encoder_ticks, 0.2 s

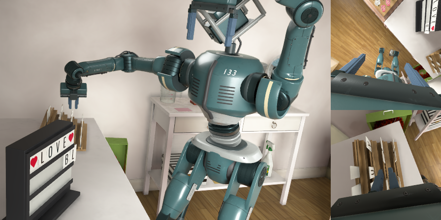R joints 112 106 -116 102 -119 104 -56, 224 -636 143, -31 -35 -88, -78 62 3, 15. L joints 160 13 -133 68 -24 106 -143, 399 120 556, 0 0 -100, 0 -100 0, 110. Torso joints 386. Base. Camera 1288 646 637, -78 -56 -28, -61 79 11
3322,3251,725,3210,697,3233,1407,15,3868,2195,538,2817,1773,3254,420,110,386,0,0,2048

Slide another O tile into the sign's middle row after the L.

3321,3277,719,3170,659,3208,1392,16,3868,2196,537,2820,1772,3252,420,110,387,0,0,2048
